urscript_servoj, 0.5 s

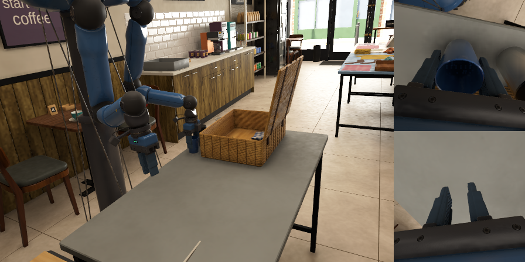R joints 39 -12 125 3 -105 -98, 316 -396 1011, 13 -5 -99, -85 50 -14, 29. L joints -1 -23 104 0 -81 -14, 278 211 845, 0 0 -100, 26 97 0, 59. Torso joints 841. Base. Camera 714 -1187 1451, -26 90 -34, 96 25 -7
servoj([0.6880, -0.2130, 2.1816, 0.0500, -1.8331, -1.7119]) # right
rq_move(177) # right
servoj([-0.0220, -0.4050, 1.8115, 0.0011, -1.4074, -0.2414]) # left
rq_move(95) # left
set_torso([0.841])
set_base([0.000, 0.000, 0.0000])

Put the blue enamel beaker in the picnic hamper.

servoj([-0.0221, -0.4329, 1.9864, 0.0009, -1.5549, -0.2410]) # left
rq_move(103) # left
set_base([0.000, 0.000, 0.0002])
